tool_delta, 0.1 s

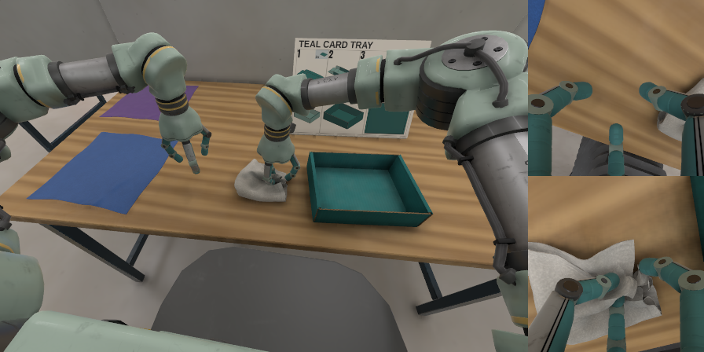R 31 458 396, 0 100 -2, 51 -2 -86, 22, tips 0 -4 144, 33 19 147, -13 9 148. L -188 389 399, 0 100 0, 61 0 79, 60, tips 0 38 147, 33 -19 147, -33 -19 147. Base. Head 9 49. Camera 1278, 0 75 66, 100 0 0

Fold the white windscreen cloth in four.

R500500505500500500485t500504498i500500500m510493494 L500500500500500500499t500500500i500500500m500500500 B500500500 E501500
